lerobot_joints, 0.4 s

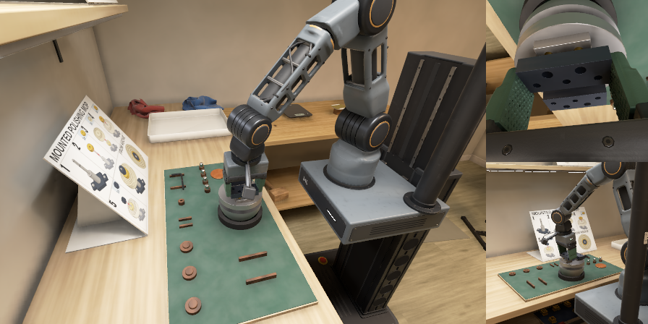R joints -17 16 120 -15 50 -64, 425 70 131, 0 -21 -98, 100 2 -1, 72. Torso joints 532. Base. Camera 551 580 526, -20 -83 -52, -97 22 2
{"j1.pos": -16.7, "j2.pos": 15.6, "j3.pos": 119.6, "j4.pos": -15.2, "j5.pos": 49.6, "j6.pos": -64.4, "grip.pos": 77, "t1.pos": 532.1, "forward.pos": 0.0, "left.pos": 0.0, "turn_left.pos": 0.0}

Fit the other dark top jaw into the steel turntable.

{"j1.pos": -16.8, "j2.pos": 16.8, "j3.pos": 119.9, "j4.pos": -15.5, "j5.pos": 48.2, "j6.pos": -63.8, "grip.pos": 66, "t1.pos": 532.1, "forward.pos": 0.1, "left.pos": 0.0, "turn_left.pos": 0.0}
